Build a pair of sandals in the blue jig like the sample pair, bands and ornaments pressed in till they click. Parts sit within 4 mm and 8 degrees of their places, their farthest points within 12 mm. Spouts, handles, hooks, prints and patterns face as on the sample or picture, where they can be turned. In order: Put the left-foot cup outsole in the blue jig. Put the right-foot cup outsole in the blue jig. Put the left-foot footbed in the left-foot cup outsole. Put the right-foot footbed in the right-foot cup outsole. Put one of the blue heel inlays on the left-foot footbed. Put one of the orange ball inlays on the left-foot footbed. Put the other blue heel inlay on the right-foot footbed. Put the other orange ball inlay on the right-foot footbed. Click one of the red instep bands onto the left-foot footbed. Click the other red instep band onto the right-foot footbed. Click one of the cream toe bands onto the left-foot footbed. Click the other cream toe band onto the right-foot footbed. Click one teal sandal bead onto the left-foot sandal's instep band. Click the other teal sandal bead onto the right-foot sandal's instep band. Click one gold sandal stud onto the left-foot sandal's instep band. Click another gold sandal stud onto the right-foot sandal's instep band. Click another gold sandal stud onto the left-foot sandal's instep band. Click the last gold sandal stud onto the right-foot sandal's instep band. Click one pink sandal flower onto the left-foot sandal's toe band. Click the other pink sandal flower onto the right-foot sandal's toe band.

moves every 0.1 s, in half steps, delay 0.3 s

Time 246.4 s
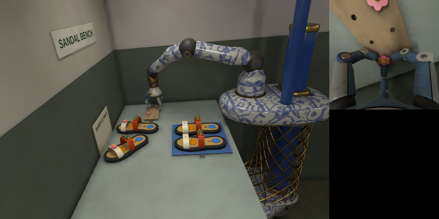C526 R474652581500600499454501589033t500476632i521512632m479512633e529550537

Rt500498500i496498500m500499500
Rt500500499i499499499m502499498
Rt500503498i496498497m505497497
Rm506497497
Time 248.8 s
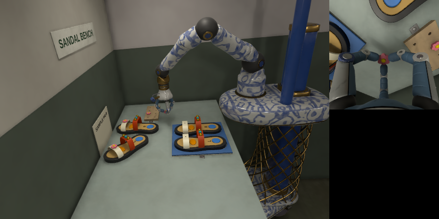C526 R492639532500600499475501597024t500479632i517509631m483509632e546525500

R537488398500514498500
R536488396498514500500
R536490396498514500500
R536490396500514498500e556502448
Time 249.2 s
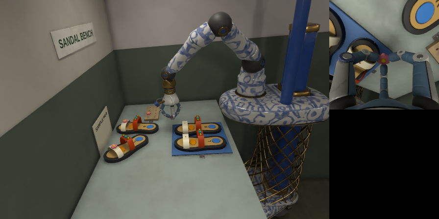C526 R501636507500600500486500599024t500479632i517509631m483509632e557520488

R536492396500514498500
R535498400498512500500
R528510422498510500500
R521520445500508498500
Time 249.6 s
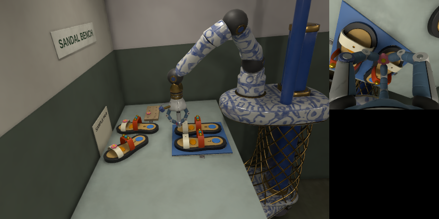C526 R508634488500600499495501600024t500479632i517509631m483509632e569518477

R510516470
R503506490
hold
hold
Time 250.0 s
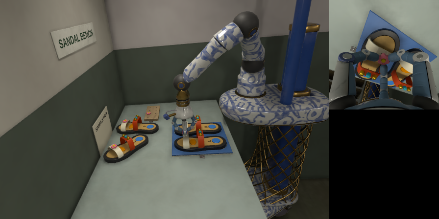C526 R515636469501600499504500600024t500479632i517509631m483509632e577521470

R502506500498500502500
R504512501
R502514502
R500514500
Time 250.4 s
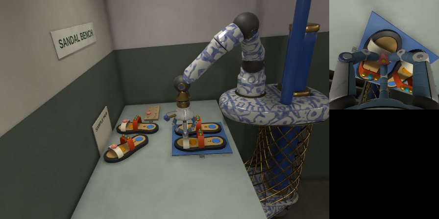C526 R515637469501600499504501600024t500479632i517509631m483509632e577521469

R498510500
hold
hold
hold
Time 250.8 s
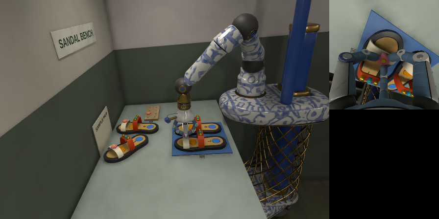C526 R516640469500600499504501600024t500479632i517509631m483509632e576522469

R500506500t500508495i491494494m510494494
R500514500t500513492i485490489m516490489
R500520500t500513491i484490488m517490488
R500524500500498500500t500513492m517489488
R500524500t500512493i483490488m518490487
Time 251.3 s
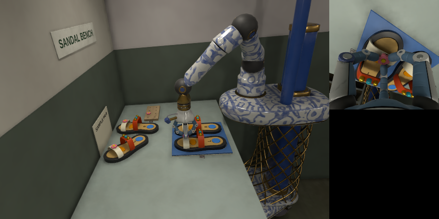C526 R516641469500600498504502600023t500479632i517509631m483509632e575523469

R500520500t500509496i487492492m514492491
R500510500t500503499i495497498m506497498
R502498500t500500501i500500501m500500501
R500496500t500499500i501501500
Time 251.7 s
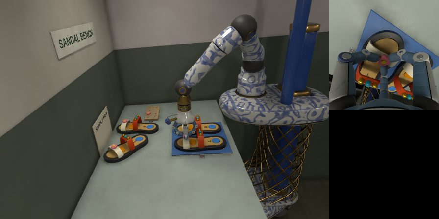C526 R516642469500600498503502600024t500479630i517510630m483510631e574523469

R500498500t500498500i502501500m498501500
R500498500t500497500i502501500m498501500
R500496500t500494500i506503500m494504500
R500490500t500495502i506503501m493504501
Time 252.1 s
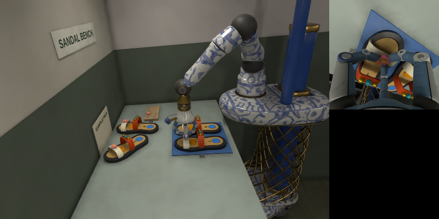C526 R516641469500600498503502600026t500478630i518510631m482510632e575523469

R500488500t500496502i505503501m495503501
R500492500
R500496500
hold
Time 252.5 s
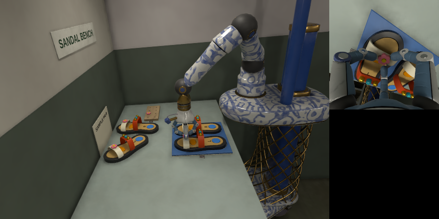C526 R516640469500600498503502600037t500473631i522513631m477513632e575522469

hold
R491486519500498500500i500500501
R477472541500494500500e490488517
R463476568500490500500
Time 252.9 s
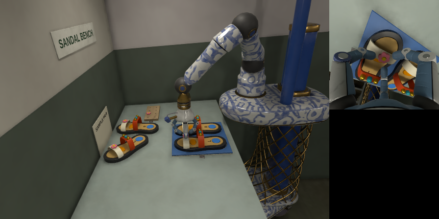C526 R516639469500600498503502600041t500471632i525514632m475514633e576522470

R451488583500486500500
R446496592500484500500
R446502594502484500500
R446504594502486500500
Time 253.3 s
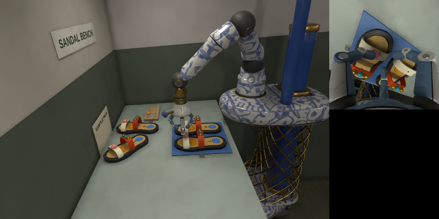C526 R511635477500600498499502600041t500471632i525514633m475514633e573520473

R446504592500486500500
R446504594500484502500e445520544
R446502594500484502500
R448502592502486500500
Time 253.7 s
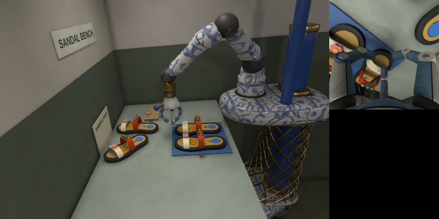C526 R499635497500600498487502599041t500471632i525514633m475514633e560521483

R446504594502486502500
R446504594500484502500
R446502592500484502500
R446504592500486500500
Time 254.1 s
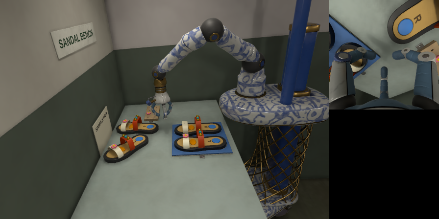C526 R489636514500600498477502597041t500471632i525514633m475514633e548526493

R446504592500486500500
R448508592500484502500
R451512585500486502500e466554561
R461522568502490502500
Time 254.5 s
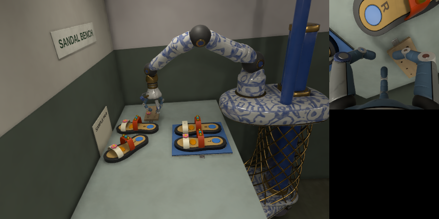C526 R475636537501600499465501594041t500471632i525514633m475514633e538533507

R470528548502492502500
R485518524
R495506509
hold
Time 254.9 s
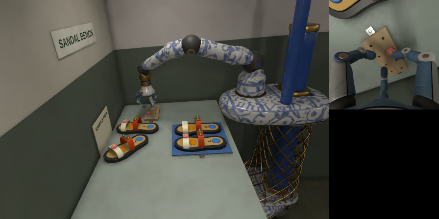C526 R465639555501600499456501590041t500471632i525514633m475514633e530545521

hold
hold
R500512498
R498526498498498500500
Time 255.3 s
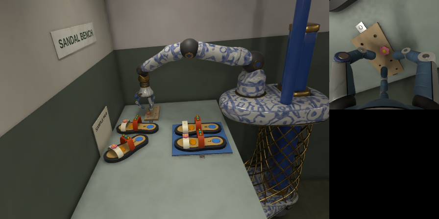C526 R462642559500600500454500589041t500471632i525514633m475514633e529548524

R498538498
R500546500
R500534500t500503499i496498498m503498498
R500518500t500502500i499499500m501499500
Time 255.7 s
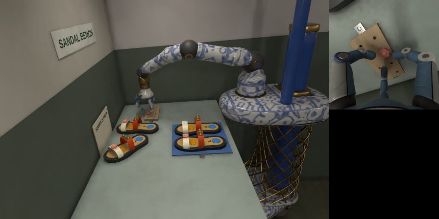C526 R462645558500600499454501589041t500471632i525514633m475514633e528550524

Rt500502500i497498499m503498499
Rt500500501i501500501m500500501
hold
Rt500504501i496498501m504498501
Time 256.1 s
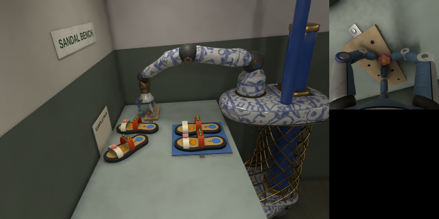C526 R462652558500600499453501588037t500473632i523513632m477513632e527554525

Rt500505500
Rt500505500i495498500
Rt500504500i495497500m505497500
Rt500503500i495497500m505497500
Rt500499499i499499499m501500499
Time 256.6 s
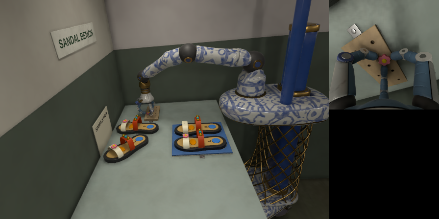C526 R462652558500600499453501588031t500476633i520512633m480512633e527554525

Rt500500498i496498497m503498497
Rt500503497i494497495m506497495
Rt500505497i492496495m508496495
hold
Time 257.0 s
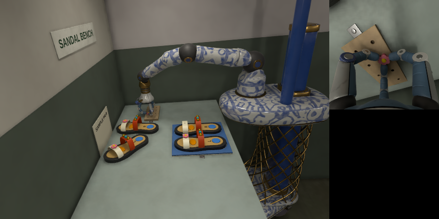C526 R462652558500600499453501588026t500479633i518510634m482510634e527554525

Rt500504498m506497497
hold
hold
R500488500
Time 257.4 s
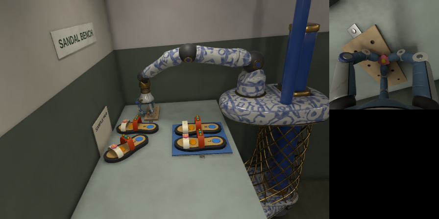C526 R462652558500600499453501588024t500479632i517509632m483510632e527554525

R503474496
R516462484500496500500
R532458467500490500500
R551462447500486500500
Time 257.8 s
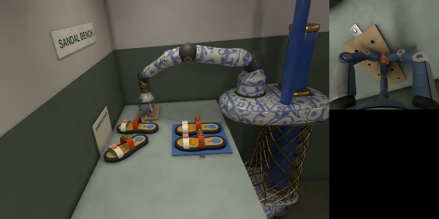C526 R462650558500600499453501588024t500479632i517509632m483510632e527553525

R566470433500482500500
R573478426500480498500
R574484423500480498500
R572486422500480498500e549444447
